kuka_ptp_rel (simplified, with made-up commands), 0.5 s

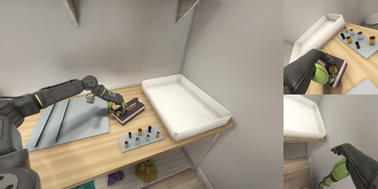R joints 90 82 -61 133 -99 87 -130, 379 -303 242, 0 0 -100, 100 0 0, 96, tips 15 -12 123, 21 106 124, 4 106 125, -13 107 122, -28 104 102. L joints 67 73 -73 92 114 -58 -48, 470 332 68, -1 -6 -100, -53 85 -5, 26, tips 15 -25 124, 24 -66 125, 7 -67 126, -10 -43 56, -22 -42 51. Torso joints 342. Base. Camera 101 34 544, 73 31 -61, 39 -92 0

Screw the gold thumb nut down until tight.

L: PTP_REL {A1 -0.74, A2 5.99, A3 -3.10, A4 19.00, A5 -43.09, A6 10.47, A7 68.57}
L: GRIP(34.4)
L: SET_thumb({thumb_x -0.4, thumb_y 0.1, thumb_z 0.0})
L: SET_index({index_x -0.4, index_y -2.6, index_z 0.1})
L: SET_middle({middle_x 0.0, middle_y -2.6, middle_z -0.3})
L: SET_ring({ring_x 0.4, ring_y 1.9, ring_z 8.2})
L: SET_little({little_x 0.0, little_y 1.9, little_z 6.9})
